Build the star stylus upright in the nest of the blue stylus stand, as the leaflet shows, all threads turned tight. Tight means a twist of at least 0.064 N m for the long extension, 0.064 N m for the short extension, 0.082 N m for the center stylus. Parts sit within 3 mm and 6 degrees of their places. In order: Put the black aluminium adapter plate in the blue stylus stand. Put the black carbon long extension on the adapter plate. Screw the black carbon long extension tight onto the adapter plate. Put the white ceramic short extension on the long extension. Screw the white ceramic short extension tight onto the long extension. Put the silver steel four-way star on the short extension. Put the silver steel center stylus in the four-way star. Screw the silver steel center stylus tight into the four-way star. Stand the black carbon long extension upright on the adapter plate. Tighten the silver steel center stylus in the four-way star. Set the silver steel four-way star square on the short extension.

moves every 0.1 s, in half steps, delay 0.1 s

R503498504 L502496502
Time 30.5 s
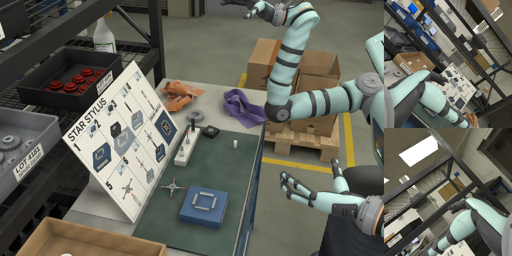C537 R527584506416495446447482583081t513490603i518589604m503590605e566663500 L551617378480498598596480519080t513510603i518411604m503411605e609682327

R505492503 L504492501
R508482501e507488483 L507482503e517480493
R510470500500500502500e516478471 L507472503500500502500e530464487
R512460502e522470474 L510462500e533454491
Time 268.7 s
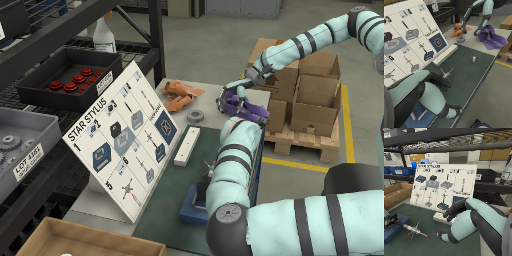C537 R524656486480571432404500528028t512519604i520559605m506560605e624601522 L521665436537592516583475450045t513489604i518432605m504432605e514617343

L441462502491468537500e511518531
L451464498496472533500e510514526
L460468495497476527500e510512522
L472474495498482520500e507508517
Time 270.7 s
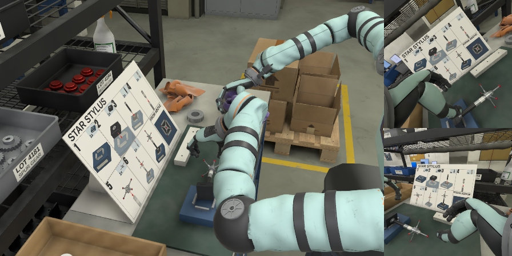C537 R524655486480571432404500528028t512519604i520559605m506560605e624601522 L506657437504599514597499476041t513488604i518434605m504434605e517620352

L503532521470496501500t499496500i500505500m500505500
L504538523468498500500t499496500i500505500m500505500
L504538523468498500500
L503538517471496503500t501500500i500501500m499500500
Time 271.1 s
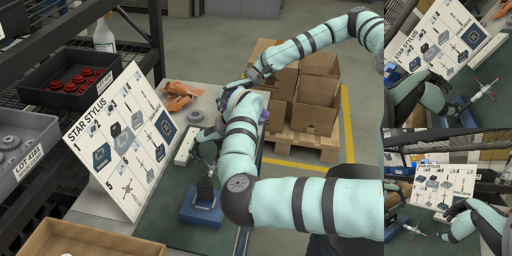C537 R524656486480571432404500528028t512519604i520559605m506560605e624601522 L506665441505599491598493479030t512483604i518440605m504440605e523619367

L503538510478498501500t501495499i500504499m500501499
L504536500487500501500t500499500i500501500m500501500
L505532493t500496500i500502500
L504524491t500491498i500506499m500503500
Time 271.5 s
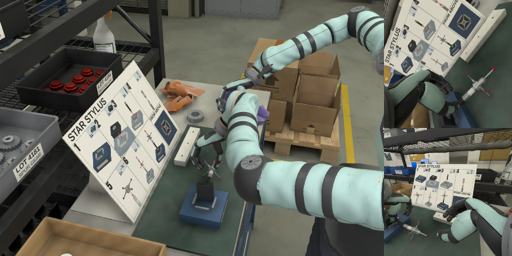C537 R524655486480571432404500528028t512519604i520559605m506560605e624601522 L507674443504597476598491482025t513480604i518443605m503441605e528621373

L502514492t500500501i500499500m500500501
L501506495
Lt500505501m500499500
Lt500502500
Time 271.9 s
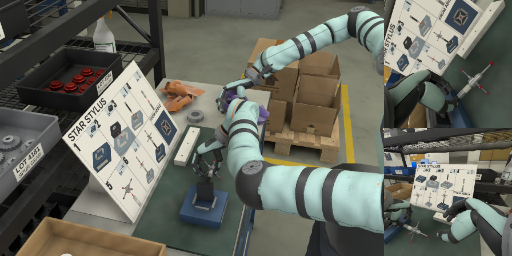C537 R524655486480571432404500528028t512519604i520559605m506560605e624601522 L507677442504597476598491482025t513480605i518442605m503442605e528622373

hold
hold
L501500497
L502506496
L503512494
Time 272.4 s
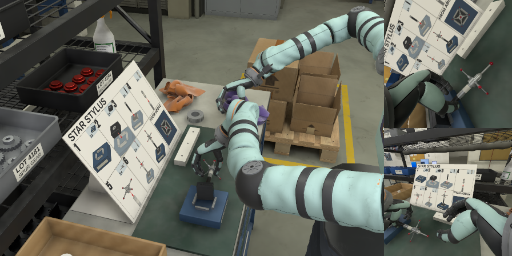C537 R524655486480571432404500528028t512519604i520559605m506560605e624601522 L507678442504597476598491482025t513480604i518442605m503442605e528622373

L502516492
L500514493
L501508495
L502502496
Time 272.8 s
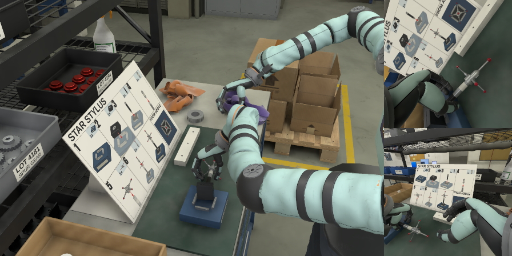C537 R524655486480571432404500528028t512519604i520559605m506560605e624601522 L507682441504597476598491482025t513480604i518442605m503442605e529624372

hold
hold
Lt500495500i500504500m500504500
hold
Lt500495500m500504500
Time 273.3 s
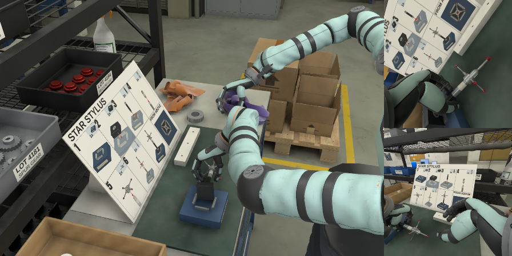C537 R524655486480571432404500528028t512519604i520559605m506560605e624601522 L507682441504597476598491482022t513478605i518443605m503443605e529624372

L501498497t500496500i500504500m500504500
Lt500496500i500504500m500504500
Lt500496500i500504500m500504500
Lt500496500i500504500m500505500
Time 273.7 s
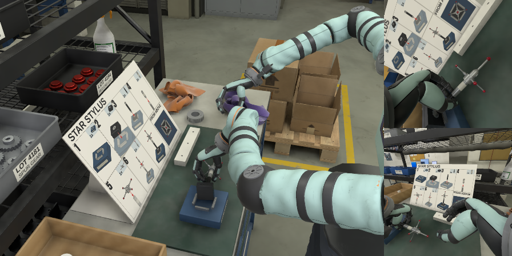C537 R524655486480571432404500528028t512519604i520559605m506560605e624601522 L507682441504597476598491482012t513473605i518448605m503448605e529624372

Lt500495500i500504500m500505500
Lt499500500i500504500m500499500
Lt500493498i500503499m500502499
Lt501486495i499507497m500504498
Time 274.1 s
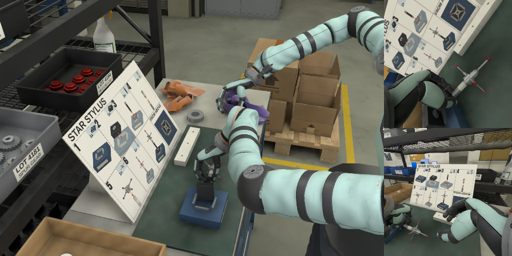C537 R524655486480571432404500528028t512519604i520559605m506560605e624601522 L507682441504597476598491482009t513472605i518451606m503450605e529624372

Lt502480492i499511495m500507497
hold
Li500512496m501507497
L501494497
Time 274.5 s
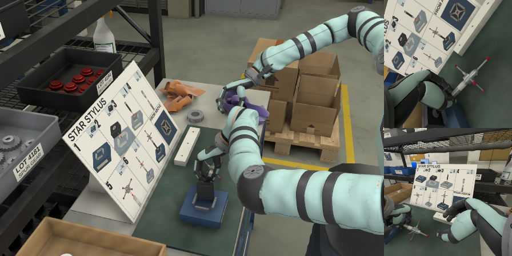C537 R524655486480571432404500528028t512519604i520559605m506560605e624601522 L507682441504597476598491482006t513470604i518451605m503450605e529624372

L501490497
L501486497
L502482496
L503480498
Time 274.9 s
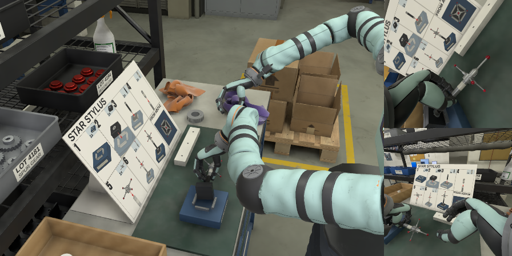C537 R524655486480571432404500528028t512519604i520559605m506560605e624601522 L507680441504597476598491482006t513470604i519451605m504450605e528624372

L502482499
L502488499
hold
L502496496
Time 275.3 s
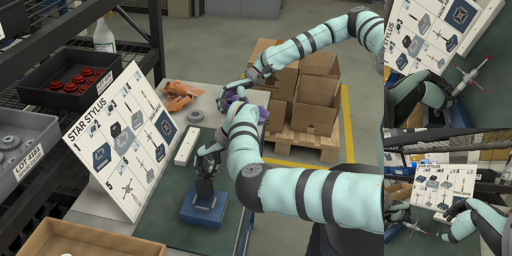C537 R524655486480571432404500528028t512519604i520559605m506560605e624601522 L507678441504597476598491482006t513470604i519451605m504450605e528623372

hold
hold
L500490496508500498500
L501482495515500498500
L500478493520498498500
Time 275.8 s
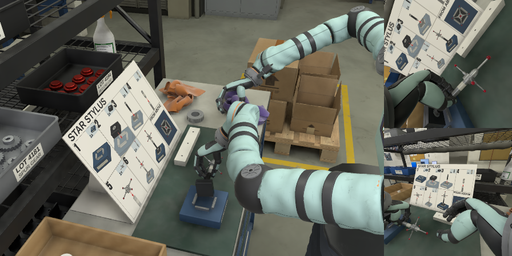C537 R524655486480571432404500528028t512519604i520559605m506560605e624601522 L507677441505598480598491481006t513470604i519451605m504450605e526623369

L500478493523498496500
L499478491525500495500e480498461
L499476491527500494500
L501474490528498496500
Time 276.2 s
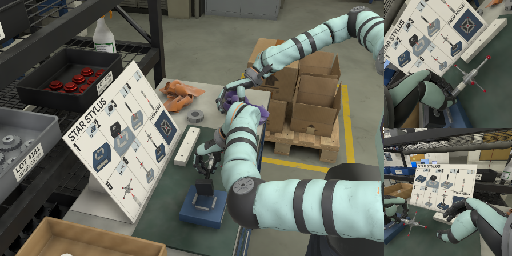C537 R524655486480571432404500528028t512519604i520559605m506560605e624601522 L507673440508600498598492481006t513470604i519451605m504450605e522624360

L500476488529498495500t503482493i498512495m500508496
L498476485531498494500
L497476483534498494500
L497476483535498493500
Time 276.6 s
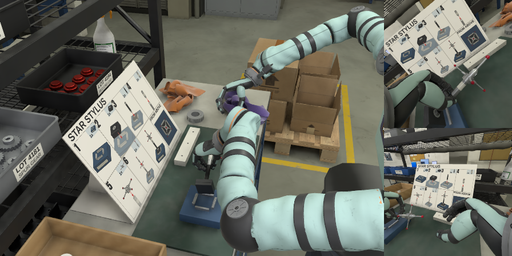C537 R524655486480571432404500528028t512519604i520559605m506560605e624601522 L507668439511597521598493480006t513470604i517451605m504451605e520627348

L499478482535498493500
L500480479535500493500
L498482480535500493500
L497484479537498493500
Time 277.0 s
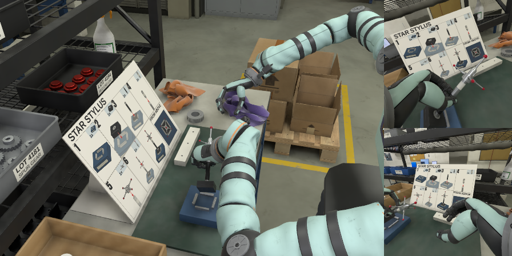C537 R524655486480571432404500528028t512519604i520559605m506560605e624601522 L506664436516587547598493479006t514470604i517451605m504451605e521632334

L498486476538498494500e516526440
L498488476538498494500e522526441
L498492476537498492500e527530447
L498496476535498493500
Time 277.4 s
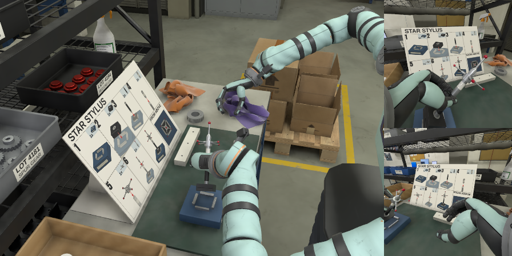C537 R524655486480571432404500528028t512519604i520559605m506560605e624601522 L505661432519569569598495479006t514470604i517451605m504451605e526638321

L499498475536498495500
L498500476536498495500
L498502476534500494500
L498504476531500494500
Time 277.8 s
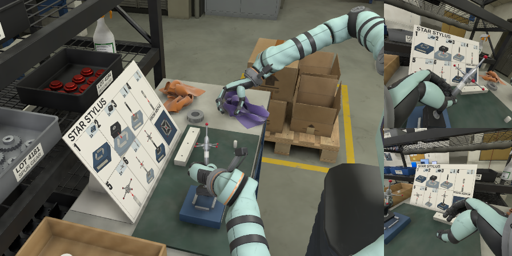C537 R524655486480571432404500528028t512519604i520559605m506560605e624601522 L505661428521545587598496478006t514470604i517451605m504451605e534646312

L499506478532498495500
L499506478532498495500
L500506479529498495500
L499506482525498495500
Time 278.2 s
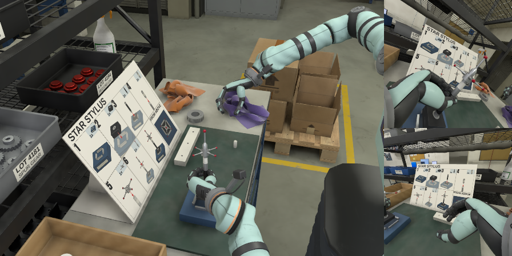C537 R524655486480571432404500528028t512519604i520559605m506560605e624601522 L504662424521526594598497479006t514470604i517451605m504451605e544653308

L499508482523498496500
L500508484521498497500
L500504488519500496500
L500500493511500498500
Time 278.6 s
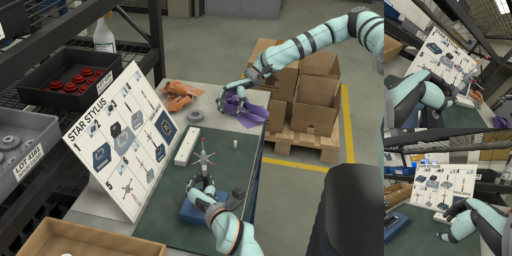C537 R524655486480571432404500528028t512519604i520559605m506560605e624601522 L504664421521509597598498479006t514470604i517451605m504451605e550657308

hold
L501498497t501482493m500506498
hold
hold
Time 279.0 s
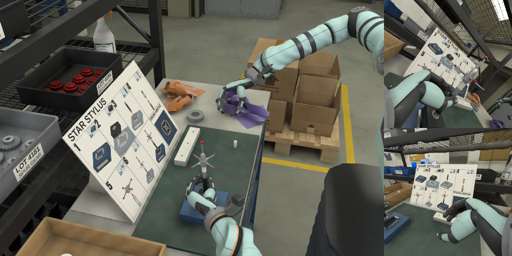C537 R524655486480571432404500528028t512519604i520559605m506560605e624601522 L503664420521506598598498479006t513470604i517451605m504451605e551657308

hold
hold
hold
hold
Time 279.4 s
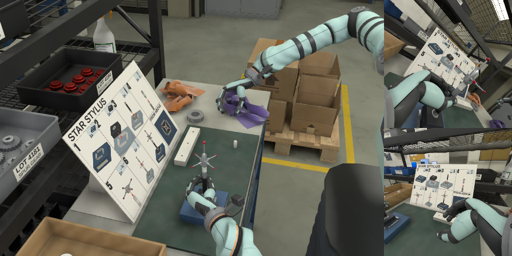C537 R524655486480571432404500528028t512519604i520559605m506560605e624601522 L503664420521506598598498479006t513470604i517451605m503450606e551658308

hold
hold
hold
hold
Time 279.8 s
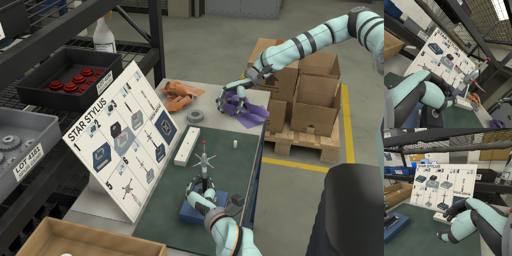C537 R524655486480571432404500528028t512519604i520559605m506560605e624601522 L503664420521506598598498479006t513470604i517451605m503450606e551657308

hold
L502496496503500501500
L502498496504500500500m500508496
L501500497506498499500
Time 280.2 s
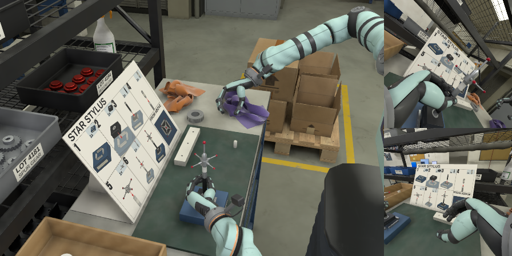C537 R524655486480571432404500528028t512519604i520559605m506560605e624601522 L503664420521505598598498479006t513470604i517451605m503450606e551658308

L502500499507498500500
L503500498508498502500
L502502496508498502500
hold
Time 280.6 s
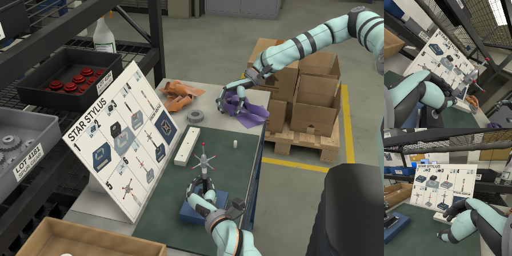C537 R524655486480571432404500528028t512519604i520559605m506560605e624601522 L504665420519499598598500481006t513470604i517451605m503451605e554660310

L501498497504500500500
hold
hold
hold
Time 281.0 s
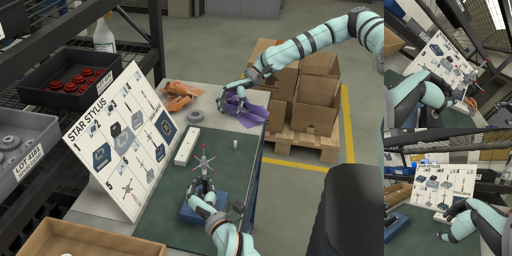C537 R524655486480571432404500528028t512519604i520559605m506560605e624601522 L503665420519497598598501481006t513470604i517451605m503451605e555661310

hold
L502496499
L500498500
hold
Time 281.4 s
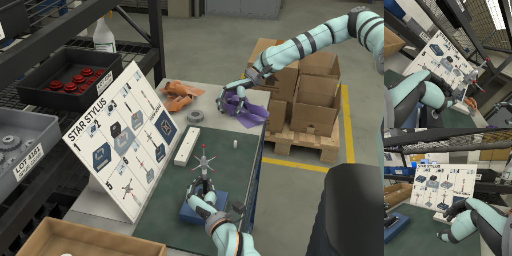C537 R524655486480571432404500528028t512519604i520559605m506560605e624601522 L503665420519497598598500481006t513470604i517451605m503451605e555661311

L499498498
L499498498
L500500500
L502502499
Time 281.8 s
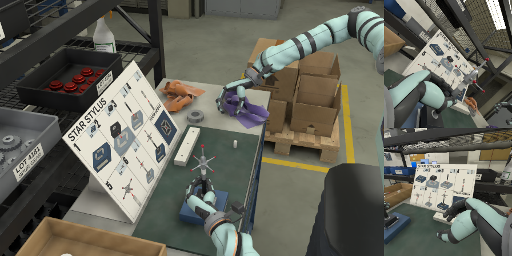C537 R524655486480571432404500528028t512519604i520559605m506560605e624601522 L503665421520497598598500481006t513470604i517451605m503451605e554661311

L501502497
L501502497
L501502497
L501502497
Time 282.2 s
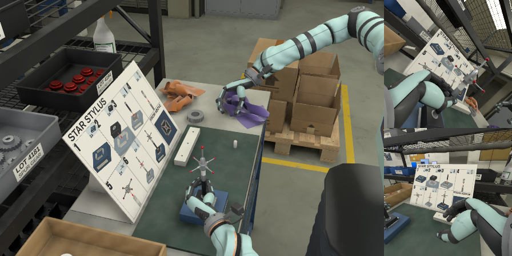C537 R524655486480571432404500528028t512519604i520559605m506560605e624601522 L503667421519497598598501481006t513470604i517451605m503451605e555661311

L502502499
L503500498
L502500496
L501498497
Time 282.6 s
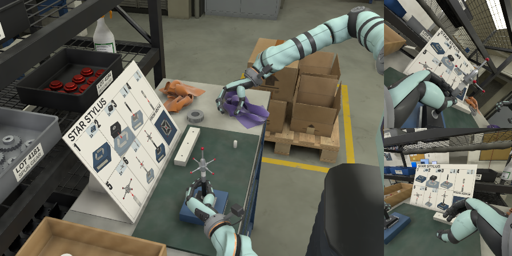C537 R524655486480571432404500528028t512519604i520559605m506560605e624601522 L503668421519497598598501481006t513470604i517451605m503451605e555661312

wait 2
Rt500499500i500502501m500499500
Rt500493501i499509502m499493497
Rt500482501i496519501m498483483
Rt501476500i496524499m499478467
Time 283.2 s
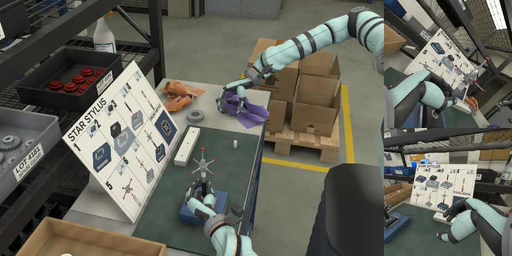C537 R524655486480571432404500528032t512516605i519565607m505556603e624601522 L503668421520497598598501481006t513470604i517451605m503451605e555661312

Rt500476498i495520497m501484466
Ri496512497
Rt500492498m501499488
Rm500500494
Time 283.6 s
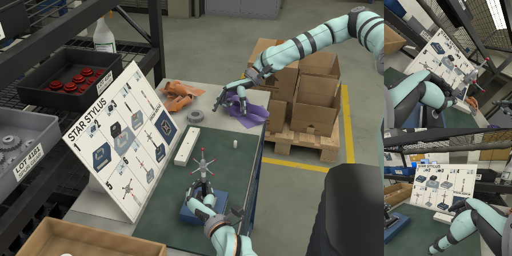C537 R524655486480571432404500528059t512491604i514588604m505536567e624601522 L503668421519497598598501481006t513470604i517451605m503451605e555661312

hold
R500498493t500503501i499491501 Lt501489496i500508497m501504498
R494500478t500509501i499485501 Lt500497499i500502499m500501499
R489504460t500511501i500491501 Lt500501500i500499500m500499500
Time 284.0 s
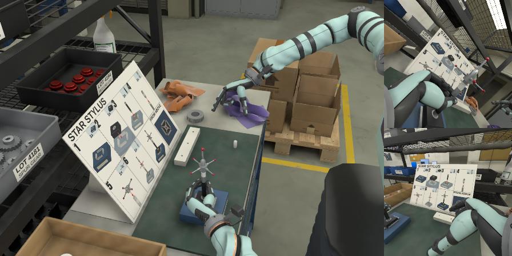C537 R524656484480571432404500528054t513492604i512581605m505537563e622601522 L503668421519497598598501481007t513471604i517451605m503451605e555661312

R481510439500500500500t500512500i500493500 Lt500501500i500498500m500498500
R476514422497500499500t500503501i500496501m500500499 L501498497t500501500i500498500m500498500
R475514415t500499500i500498500 Lt500502500i500497500m500497500
R476512417498500501500t500501500i500499500 Lt500507500i500494500m500494500
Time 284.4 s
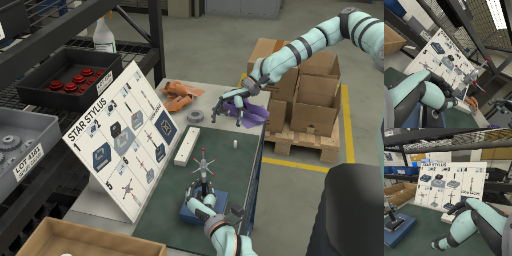C537 R519659471481570431404501527042t513501605i512574605m505537562e613606521 L503668421519497598598500481011t513473605i517449605m503449605e555661312

R475512420t500509500i500493500 L500496493t500510499i500492500m500492500
R476514417498500501500t500515500i501487500m500500497 L499496487t500510499
R476514417497502502500t500500499i500501500m500500501 L499498478t500504500
R476514417t500499500i500504500m500500501 L496498470
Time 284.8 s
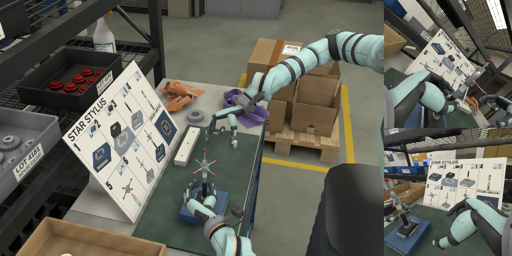C537 R513663453481569430404501527029t513510605i513566605m505537561e606624515 L502668419519497598598500481028t513482604i517441605m503441605e555660309

R476514417498500501500t500495500i500508500 L495498468t500498500
R475516420t500498500 L494500466m501500500
R480520429498500501500 L494498462t500499500
R485526442 L495494459498498501500
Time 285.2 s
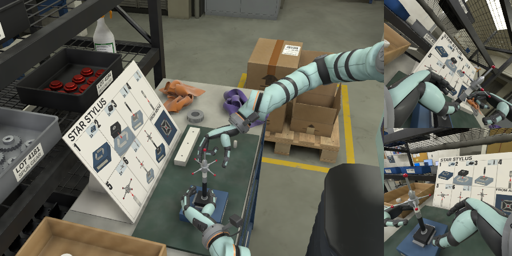C537 R508667435480567429404501527037t513505605i513573606m505537562e597638504 L501668412519497598598500481028t513481604i517441605m503441605e554658303

R490532458 L499484466494494501500
R494534469 L506470478491490501500
R497528479 L513456490487484501500
R499518487 L518446499482480501500
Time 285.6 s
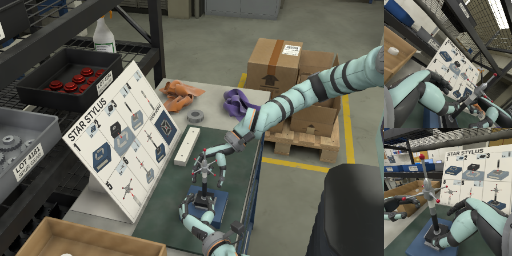C537 R505675426480567428404501527038t513505605i513573606m505537562e594645497 L501663405511505599599500489028t513481604i517441605m504441605e559658298

L519442501479480500500i501500500e527516507
R502500499 L517442502479480500500e517514513
L515444503480478502500e512516525
L514448501482480501500e508516530
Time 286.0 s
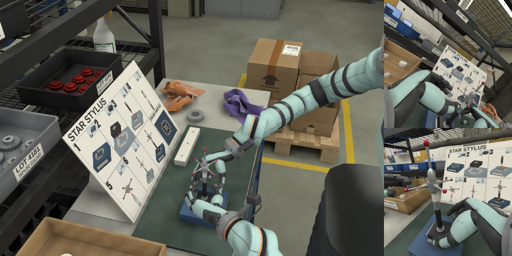C537 R505676425480567428404500528038t513505605i513573606m505537562e594646496 L504653405498518598600499502028t513481604i518441605m504441605e564661302

L512460500487486501500
L509474499491490501500
L506486499
hold
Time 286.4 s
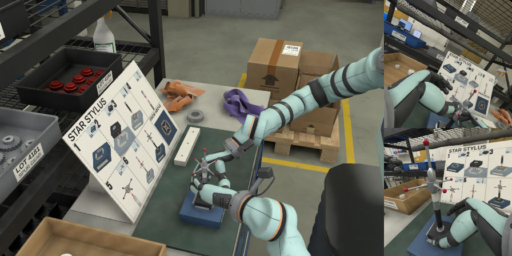C537 R505676425480567429404500528038t513505605i513573606m505537562e594646496 L505646405488527595599500513028t513481604i518441605m504441605e565663306

hold
hold
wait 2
R502498503 L501496502
hold
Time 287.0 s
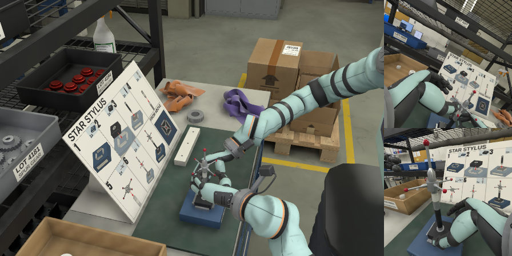C537 R505676425480567429404500528038t513505605i513573606m505537562e594646496 L505645406488527596599500513028t513481604i518441605m504441605e565664306

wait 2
Lt500501501i499497501m500501499
Lt500509502i498489502m500510493
Lt500519501i497480501m500520479
Lt500525499i496477499m501519467
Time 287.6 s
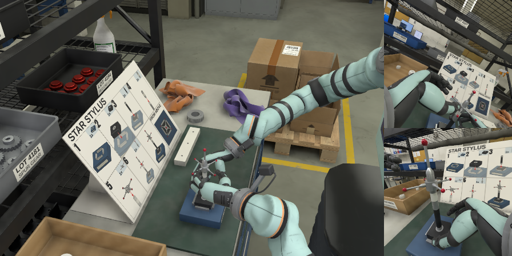C537 R505676425480567429404500528038t513505605i513573606m505537562e594646496 L505645406488527596599500513033t512486606i517434607m504446601e565664306

Lt500522497i496481496m501513469
Li498488497m500505480
Li498495498m501502492
Lm500501495
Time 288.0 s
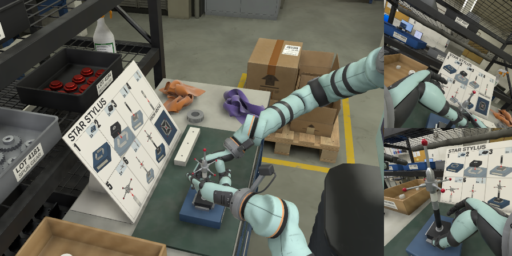C537 R505676426480567429404500528038t513505605i513573606m505537562e594646496 L505645406488527596599500513059t512509604i513412604m505463567e565664306

Lt500499500i499504501m500500496
R501498497 L503498501t500494501i500511501
R500500496 L502498503t500488501i500516501
R500506493 L501500506t500485501i500514501
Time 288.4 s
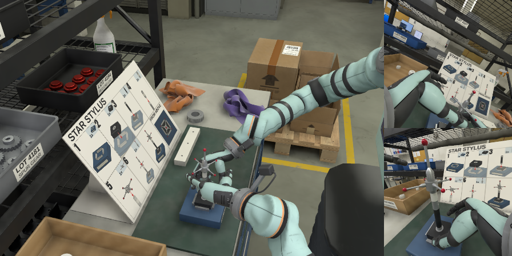C537 R504677425480567429404500528038t513505605i513573606m505537562e594646496 L505645406488527596599500513049t513505604i513422605m505464563e565664307

R498510489 L500500507t500487500i500513500
R498510489 L501500509t500488500i500513500
R499508491 L501500509t500488500i500512500
R499508491 L501500509t500488500i500511500
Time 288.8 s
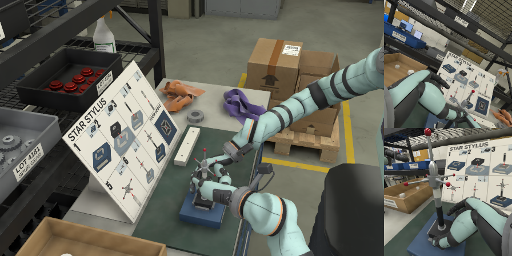C537 R504679423480567429404500527038t513505605i513573606m505537562e594648494 L505646408488527595599500513029t512491605i513435605m505464562e564664309

R500506493 L502500511t500490500i500505500
R501504495 L502500511t500491500i500505500
R501502497 L501500509t501498499i501506499
R502500499t500504500i500496500 L502500508t500501500i500501500
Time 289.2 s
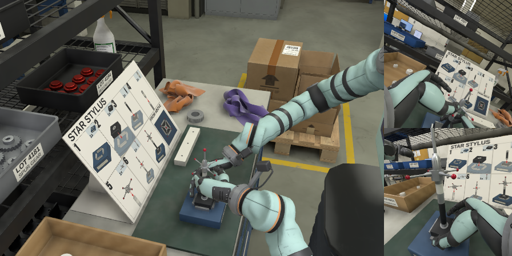C537 R504681422480567429404500527038t513505605i513573606m505537562e594649492 L505647410488527595599500513013t513479605i513443605m505464562e564665311

L502500508t500499500i500501500
R502498499t500504500i500496500 L501500509t500491498i500507498m500500499
Rt500504500i500496500 L499500510498500501500t500497500i499500500m501500500
Ri500496500 L501502509i500498500
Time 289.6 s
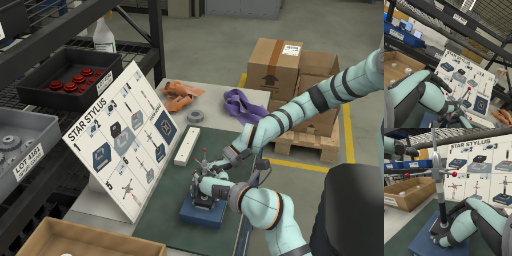C537 R504681422480567429404500528032t513509605i513569606m505537562e594649492 L505647412488527595599500513007t513476604i513448604m505464562e564665313

Rt500504500i500495500 L502502511m500500501
Rt500504500i500495500 L502502511
Rt500504500i500499500 L502502511
Rt500504499i500495499 L502502511
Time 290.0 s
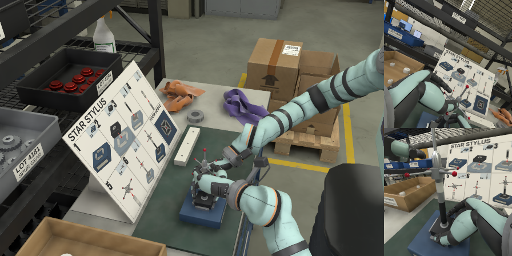C537 R504681422480567429404500528027t513512605i513566606m505537562e594649492 L504649415488528595599500513010t513477604i513444605m505464563e564666316

Rt500512498i501487497m500500498 L499500510e492498507
R502498499t501519496i502479495m500500497 L499502510e492498507
Rt501520496 L501502509
Rt501521495i502479495m500500497 L502502511
